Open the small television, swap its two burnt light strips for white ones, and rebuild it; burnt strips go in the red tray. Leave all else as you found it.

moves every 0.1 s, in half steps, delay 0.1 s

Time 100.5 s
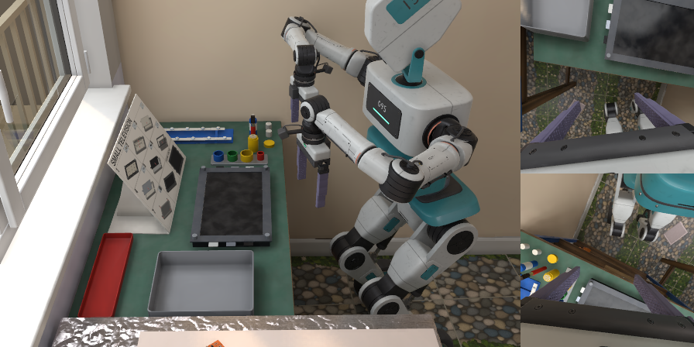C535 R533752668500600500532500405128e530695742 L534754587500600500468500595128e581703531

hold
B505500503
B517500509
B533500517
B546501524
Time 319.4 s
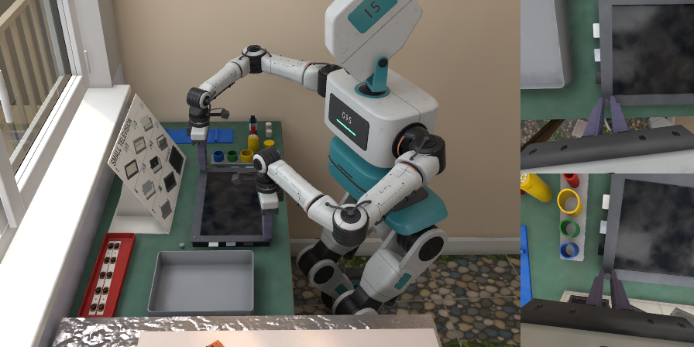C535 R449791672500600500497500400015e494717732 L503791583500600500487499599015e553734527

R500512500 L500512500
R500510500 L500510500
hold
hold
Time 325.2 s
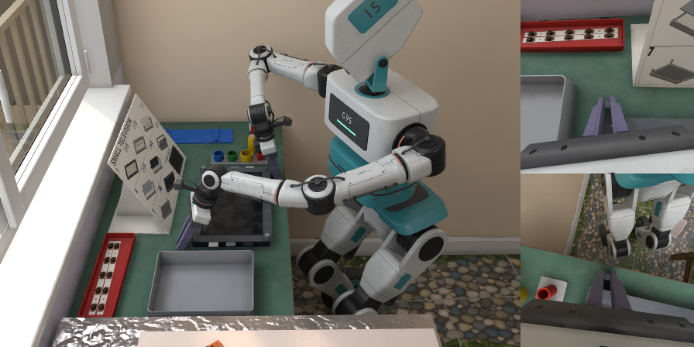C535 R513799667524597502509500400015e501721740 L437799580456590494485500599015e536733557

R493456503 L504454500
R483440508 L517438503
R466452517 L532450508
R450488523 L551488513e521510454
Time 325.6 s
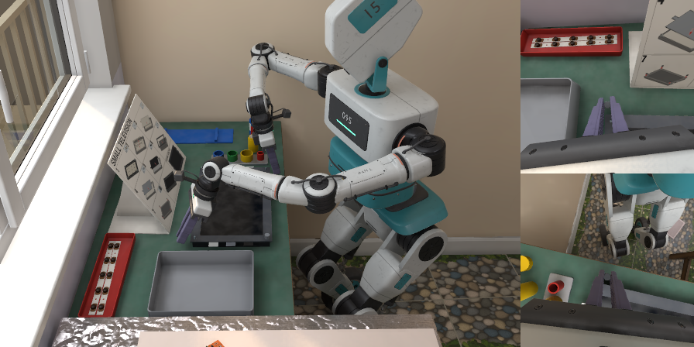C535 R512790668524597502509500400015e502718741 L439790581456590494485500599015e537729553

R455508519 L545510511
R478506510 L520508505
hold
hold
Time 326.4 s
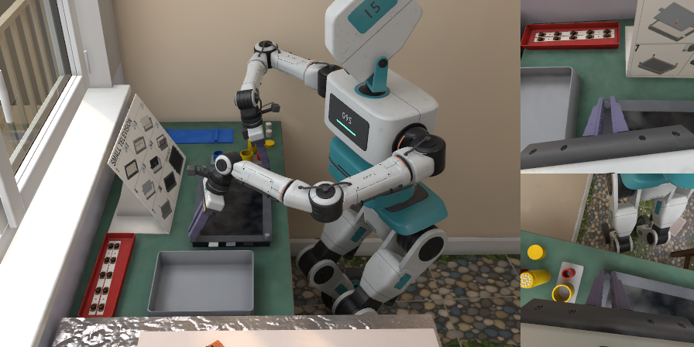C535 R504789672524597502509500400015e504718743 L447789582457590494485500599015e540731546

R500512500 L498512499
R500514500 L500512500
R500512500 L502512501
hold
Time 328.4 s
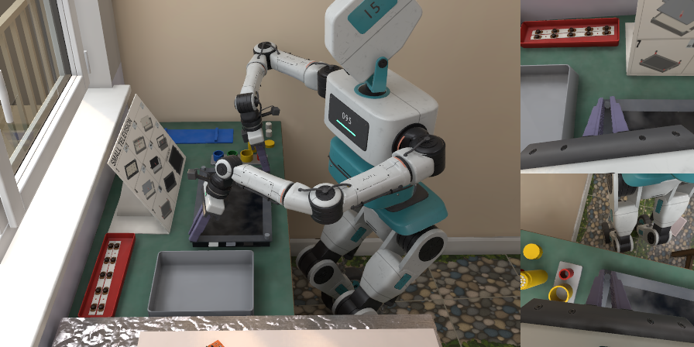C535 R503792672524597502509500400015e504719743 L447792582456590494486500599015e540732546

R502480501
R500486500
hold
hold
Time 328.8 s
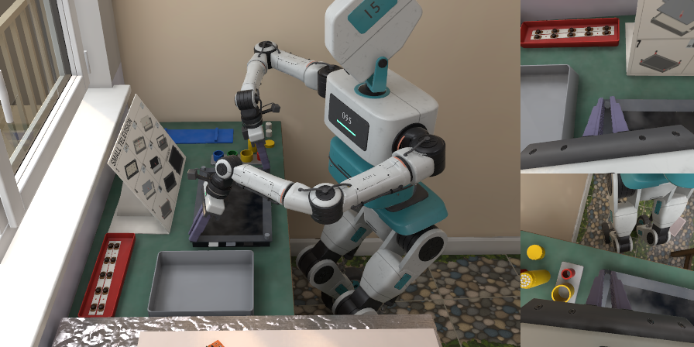C535 R504789672524597502509500400015e504718744 L447792582456590494486500599015e540732546

hold
R501502498500498500500
R501504498
R500508500
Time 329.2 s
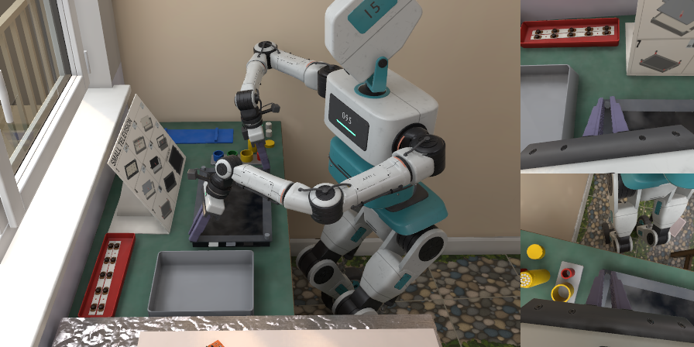C535 R504790672524597502510500401015e504718743 L447792582456590494486500599015e540732546

R500510500
R500512500e499496502
R500512500
hold
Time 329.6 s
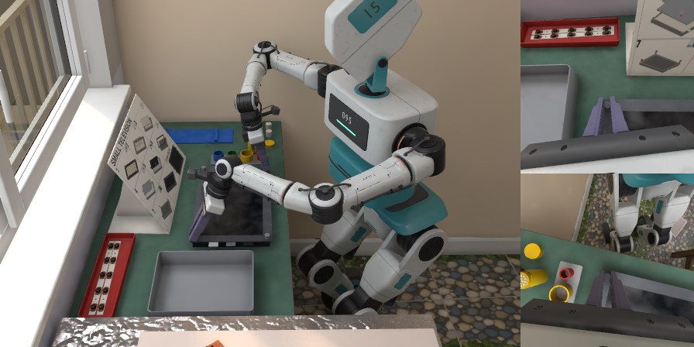C535 R504792672524597503510500400015e504718743 L447792582456590494486500599015e540732546

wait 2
R503508499
R503514499
R503518499
R503520499
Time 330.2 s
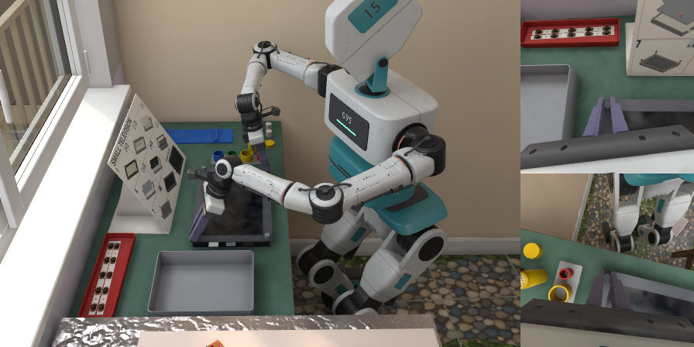C535 R504792672523597503510500401015e504718743 L447792582456590494486500599014e540732546

R503522499
R503520499
R503510499
R501498498
R501496498
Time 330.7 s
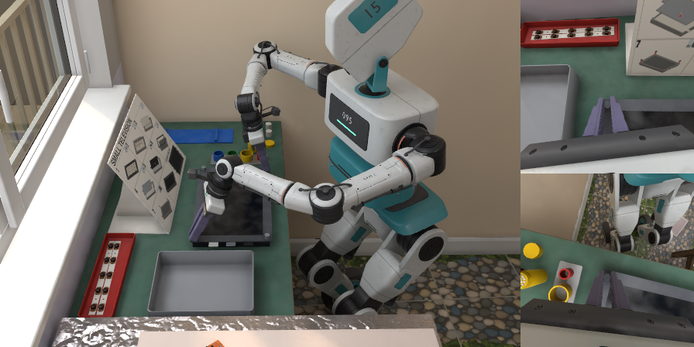C535 R504792672524597503510500401015e504718743 L447792582456590494486500599014e540732546

hold
hold
R501488498
R501480498
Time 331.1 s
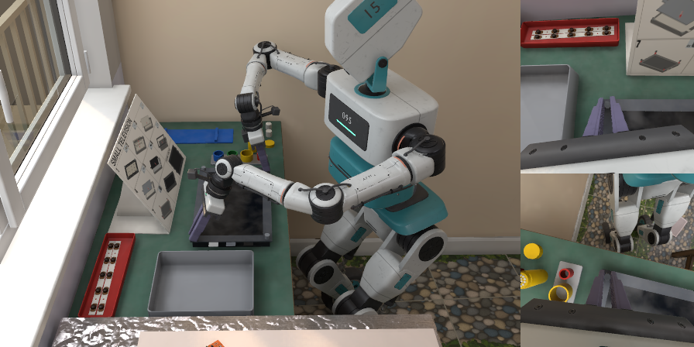C535 R504792672524597503510500400015e504718743 L447792582456590494486500599014e540732546

R501484498
hold
hold
hold
R501504503
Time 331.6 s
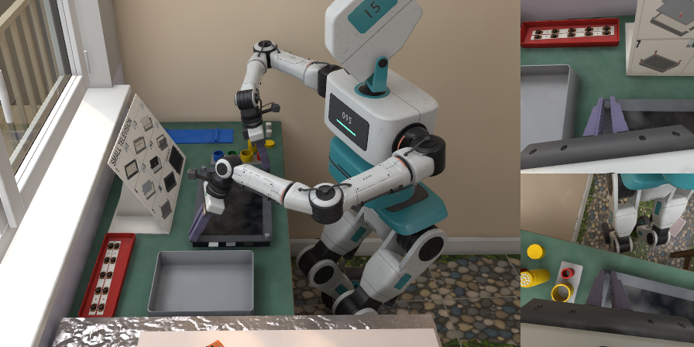C535 R504789672524597502510500400015e504718743 L447792582456590494486500599014e540732546

R498508503
R499510502
R500512500
R500512500
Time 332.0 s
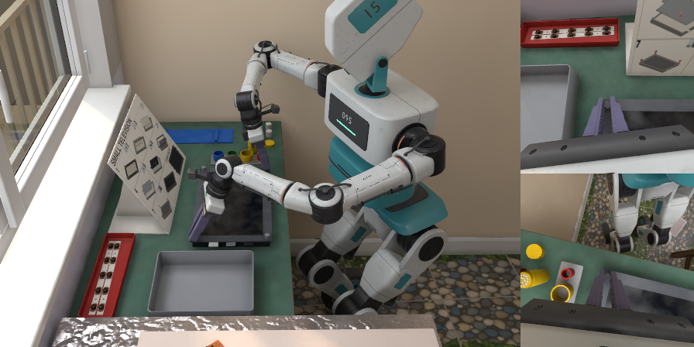C535 R504791672524597503510500400015e504718743 L447792582456590494486500599014e540732546

R499510502
R500506500
R500504500500502500500
hold
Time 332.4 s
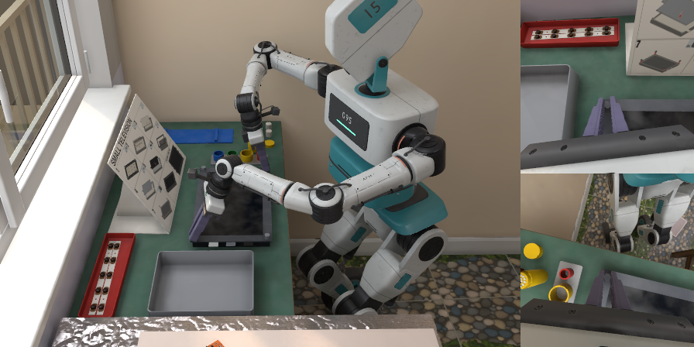C535 R503792672524597502510500400015e504718743 L447792582456590494486500599014e540732546

hold
R502510501
R502518501
R501522503
R501526503
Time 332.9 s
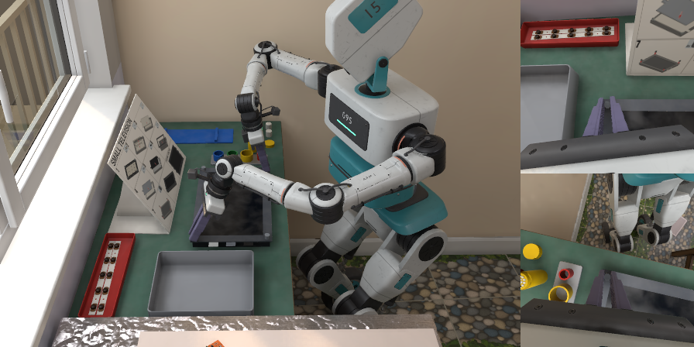C535 R504792672524597502509500400015e504718743 L447791582456590494486500599014e540732546

R503528502
R501524503
R501512503
R499500502
R499498502
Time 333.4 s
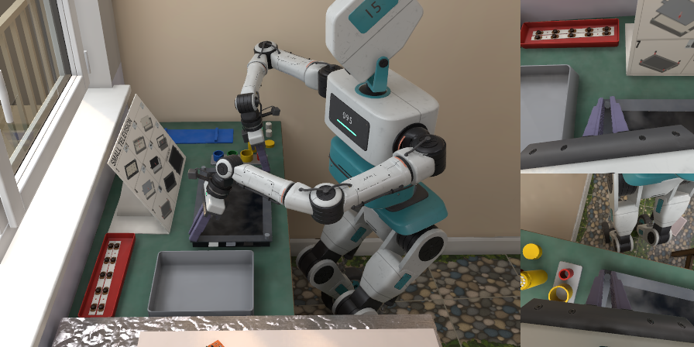C535 R504792672524597502509500400015e504719743 L447792582456590494486500599014e540732546

hold
hold
R499490502
R502480501
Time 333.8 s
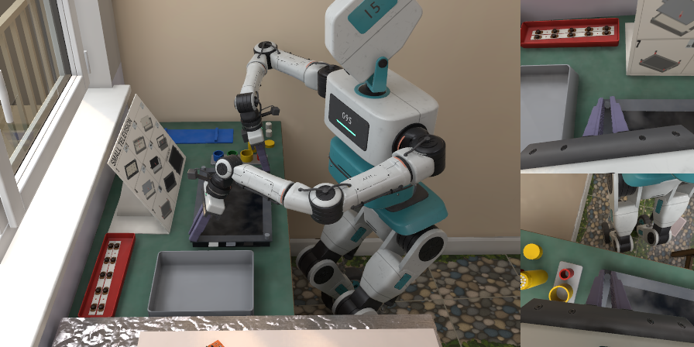C535 R503792672524597502509500400015e504719743 L447792582456590494486500599014e540732546

R502484501
hold
R500500500
hold
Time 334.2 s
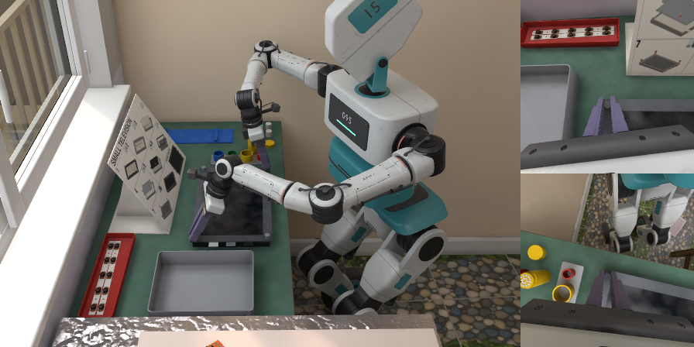C535 R504789672524597502509500400015e504718744 L447792582456590494486500599014e540732546

hold
R498502499
R499504497
R499508497
R500512500
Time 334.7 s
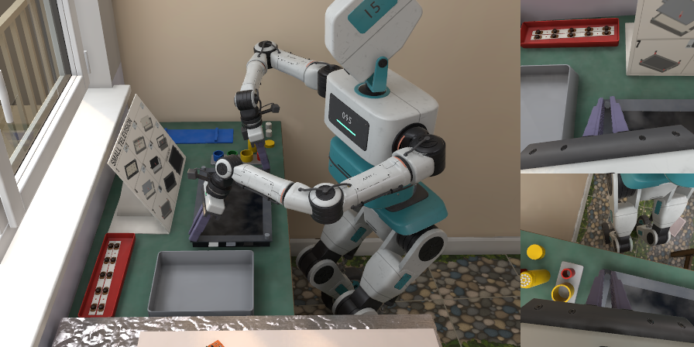C535 R503790672524597502509500400015e504718743 L447792582456590494486500599014e540732546

R500514500
R500512500
R500506500
hold
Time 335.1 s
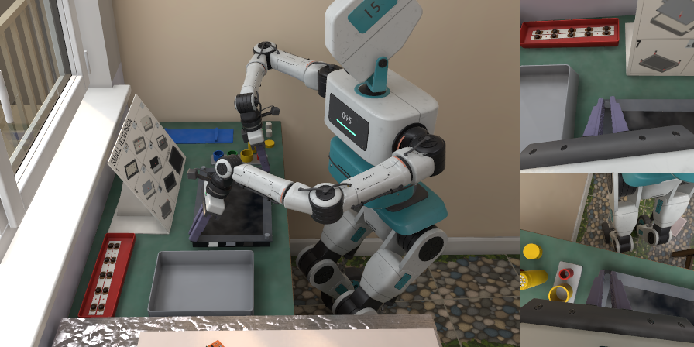C535 R503792672524597502509500400015e504719743 L447792582456590494486500599014e540732546

hold
R500510500
R500516500
R500520500
R500526500
R500526500500500500500
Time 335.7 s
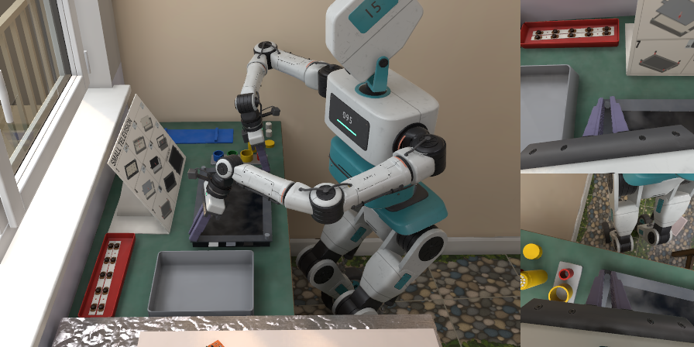C535 R504792672524597502509500400015e504719743 L447791582456590494486500599014e540732546

R500524500
R500512500
R498500499
R498498499
hold
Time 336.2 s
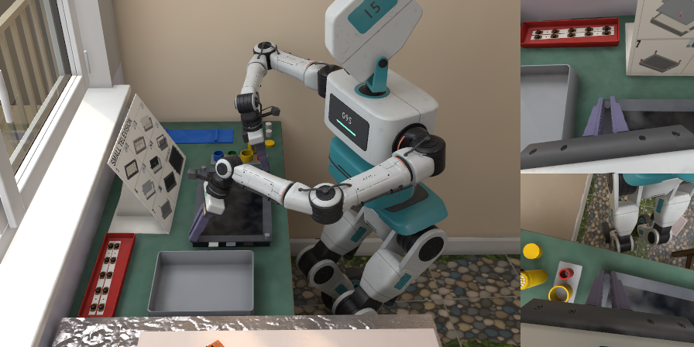C535 R503792672524597503509500400015e504719743 L447792582456590494486500599014e540732546

hold
R500488500
R500480500
R500484500
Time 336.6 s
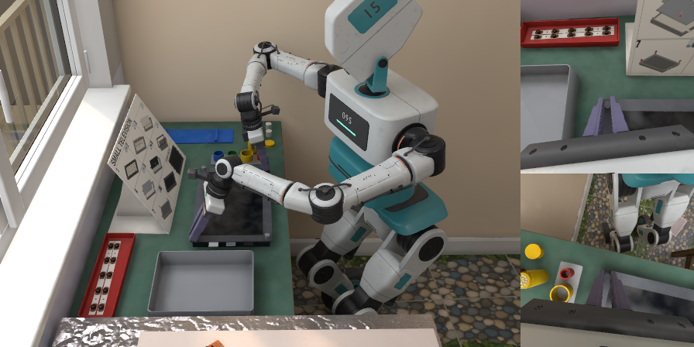C535 R503790672524597502509500400015e504719743 L447792582456590494486500599014e540732546

hold
hold
hold
R500504500
R500508500
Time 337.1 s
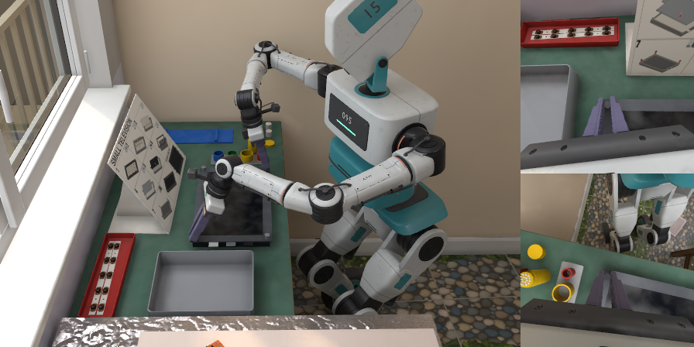C535 R503789672524597502509500400015e504718743 L447792582456590494486500599014e540732546

R502510501500498500500
R500510500
R500512500
R500512500
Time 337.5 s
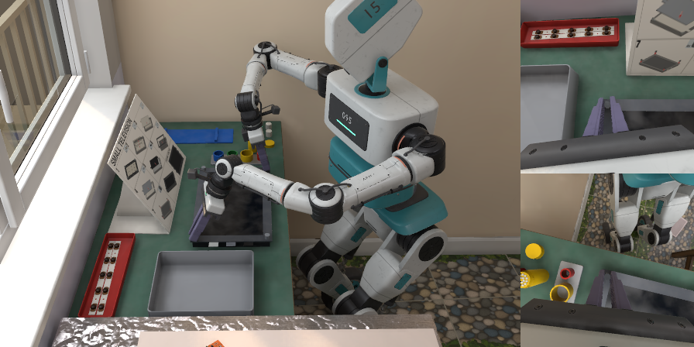C535 R503791672524597503510500401015e504719743 L447792582456590494486500599014e540732546

hold
R500504500
Re499494502
hold
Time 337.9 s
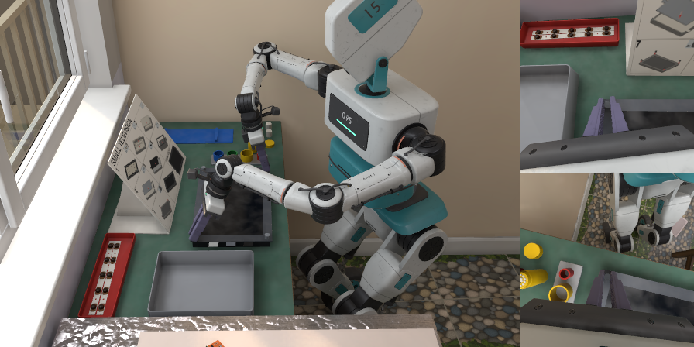C535 R504792672524597503510500401015e504719743 L447792582456590494486500599014e540732546

hold
R502512501
R502520501
R503524499
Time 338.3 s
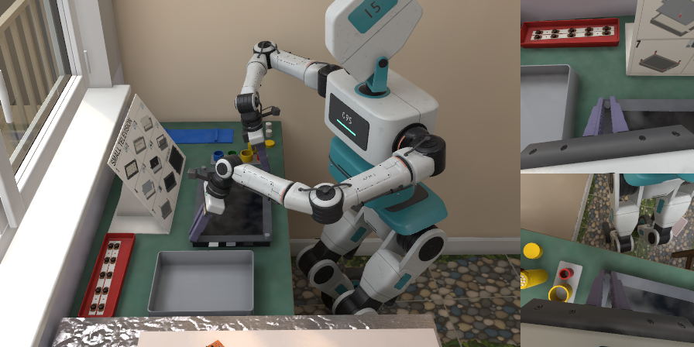C535 R504792672523597503510500401015e504718743 L447791582456590494486500599014e540732546

R503530499
hold
R503528499
R502514501
R500502500
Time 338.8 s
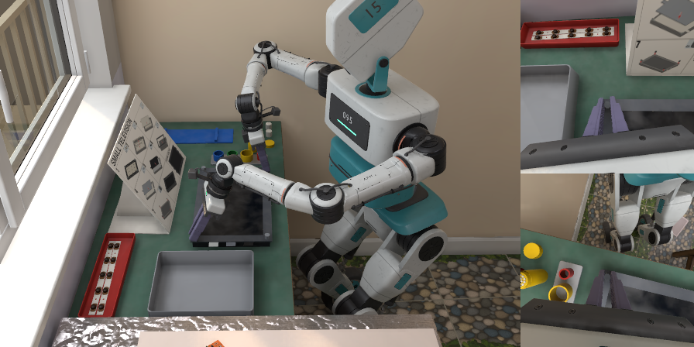C535 R504792672523597503510501401015e504718743 L447791582456590494486500599014e540732546

R500498500
hold
hold
hold
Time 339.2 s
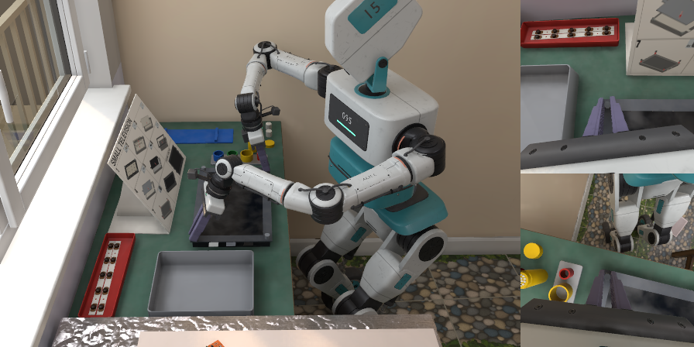C535 R504792672524597503510500401015e504718743 L447792582456590494486500599014e540732546

R500490500
R502480501
R502484501
hold
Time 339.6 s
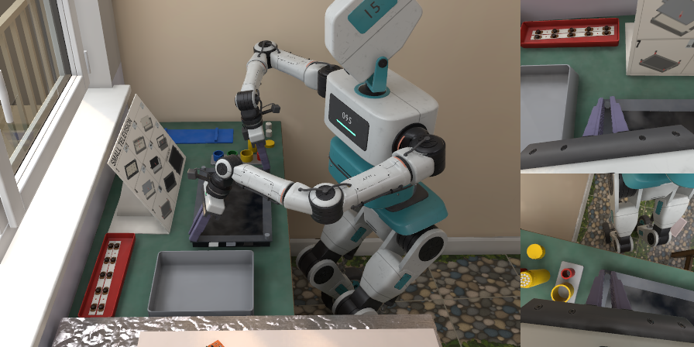C535 R504789672524597503510500401015e504718743 L447792582456590494486500599014e540732546

hold
hold
R498506499
R498510499498502499500 L500502500
R498510499
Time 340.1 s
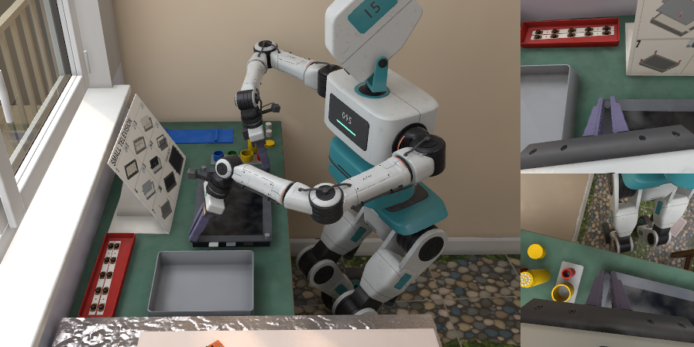C535 R504790672524597503510500401015e504718743 L447792582456590494486500599014e540732546

R500510500
R500510500
R500508500
hold
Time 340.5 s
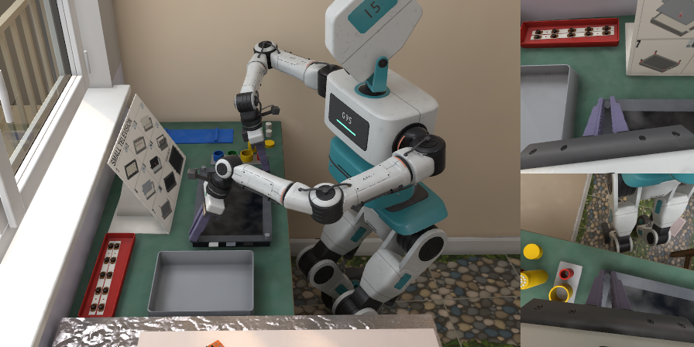C535 R504792672524597502509499400015e504718743 L447792582456590494486500599014e540732546

hold
R500502500500500500510
R500502500500500500508
hold
R500502500
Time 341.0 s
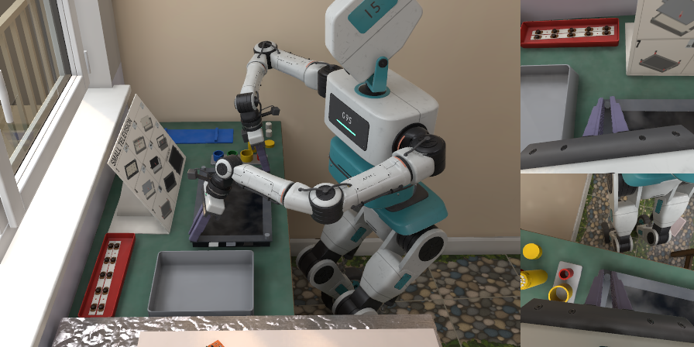C535 R503792672524597502509500400025e504718743 L447792582456590494486500599014e540732546

R500500500
R500496500
R500494500
hold
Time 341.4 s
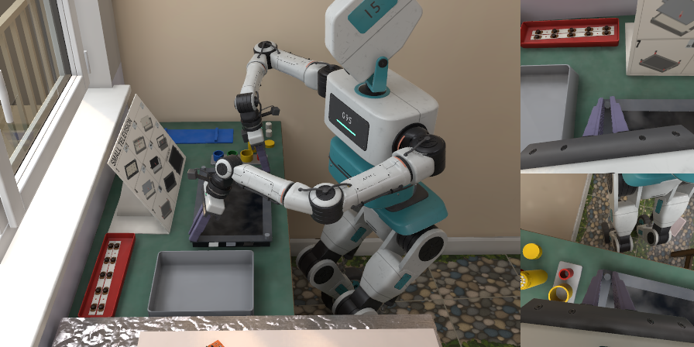C535 R503792672524597502509500400023e504718743 L447792582456590494486500599014e540732546

hold
hold
R500500500500500500477
hold
hold
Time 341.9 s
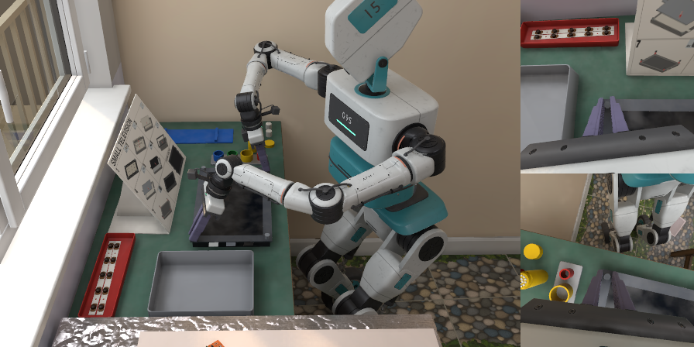C535 R504792672524597502509499400021e504718743 L447792582456590494486500599014e540732546

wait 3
R500504500
R500510500503500499500
R500514500
R500518500
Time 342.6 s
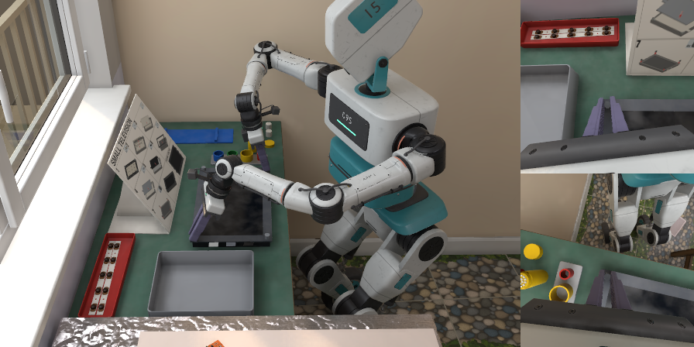C535 R504792672524597503509500400015e504718743 L447792582456590494486500599014e540732546

R500520500
hold
R500512500
R500498500
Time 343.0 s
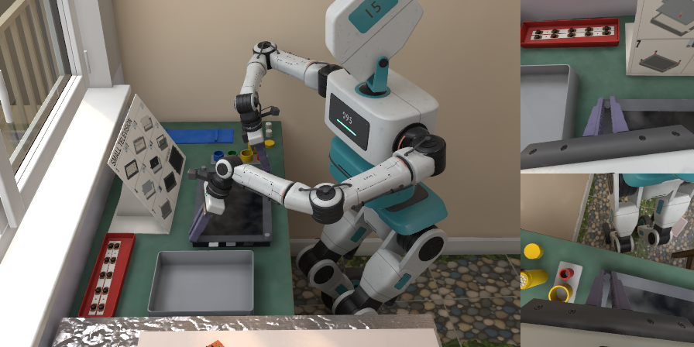C535 R504792672525597503510501400015e503718743 L447792582456590494486500599014e540732546

R498494499
R498492499 L500502500
hold
hold
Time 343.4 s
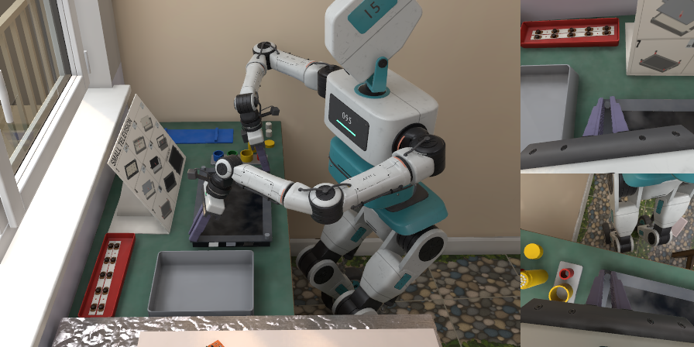C535 R503792672525597503510501400015e503719743 L447792582456590494486500599014e540732546

hold
R498498499
R498502499
hold
hold
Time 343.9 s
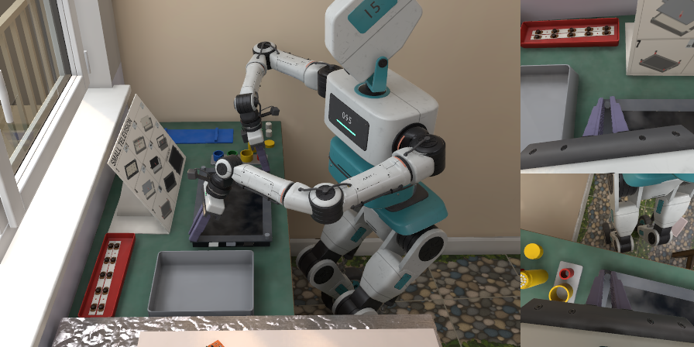C535 R503792672525597503510501400015e503719743 L447792582456590494486500599014e540732546

R500498500499500502519 L500502500500500500520
hold
hold
R500500500
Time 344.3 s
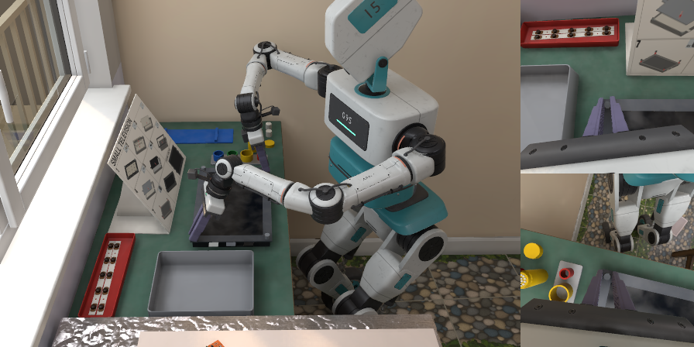C535 R503792672524597503510500400023e504719743 L447792582456590494486500599014e540732546

hold
hold
R500492500 L500494500
R500476500 L500478500
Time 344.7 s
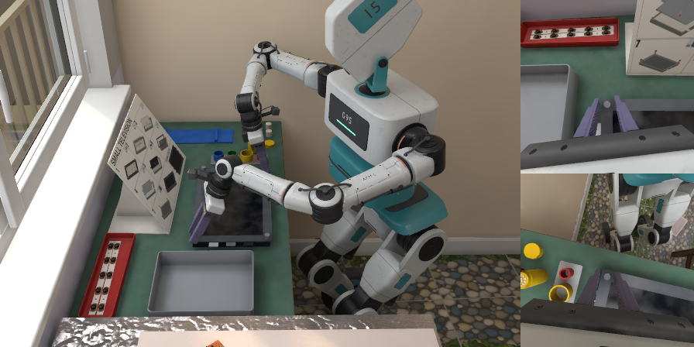C535 R503792672524597503510500400034e504719743 L447792583456590494486500599035e540732546

R500452500 L500450500
R500426500 L500422500
R500410500 L500408500
R500408500e497472493 L500408500
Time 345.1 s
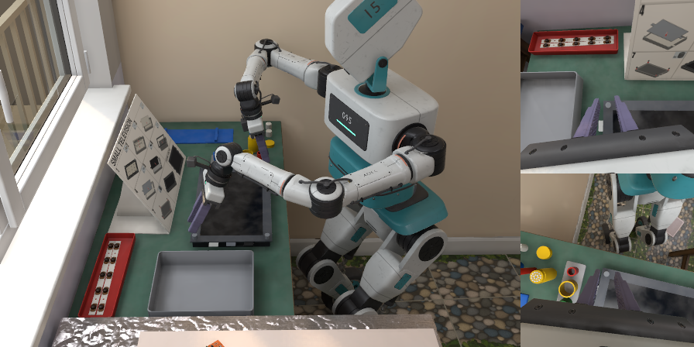C535 R503779672524597502509500400034e504716743 L447779583456590494486500599034e540727545

R501430498 L500430500
R502468501 L500468500
hold
R500502500
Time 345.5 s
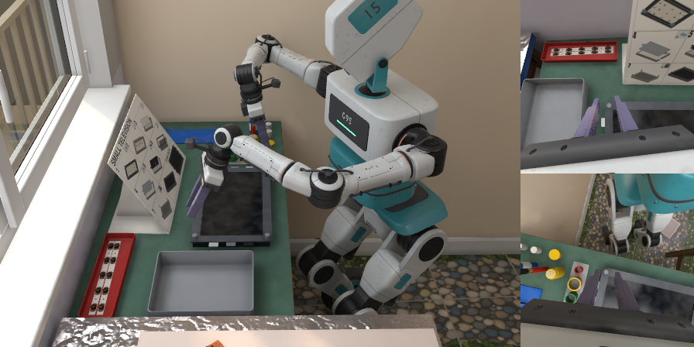C535 R503767672523597503510500400034e504712743 L448767583456590494486500599034e539719546

hold
hold
L500538500502500489500
L503574499504500479500
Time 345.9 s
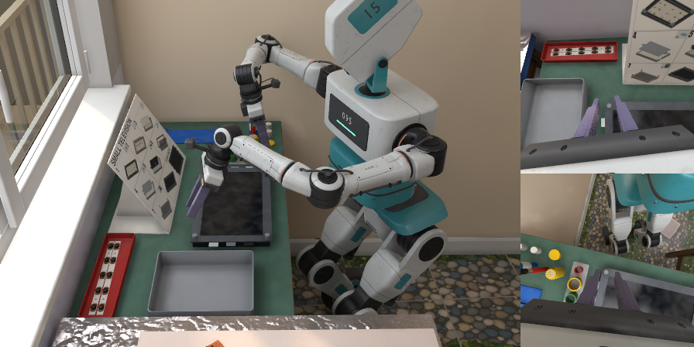C535 R503767672524597503510500400034e504712743 L447768582457590494486500599034e539719546

L503590499505500473500
L503584499504500474500
L502568501502500485500
L500548500
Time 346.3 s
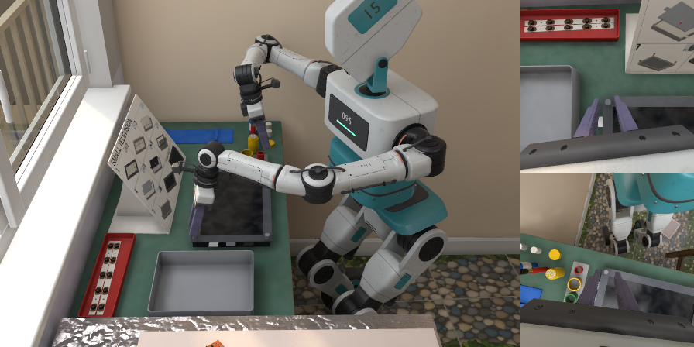C535 R503767672524597503510500400034e503712743 L448785582474597497486499599034e535724556

L501526498
hold
L500500500
hold
L500500500500500500465
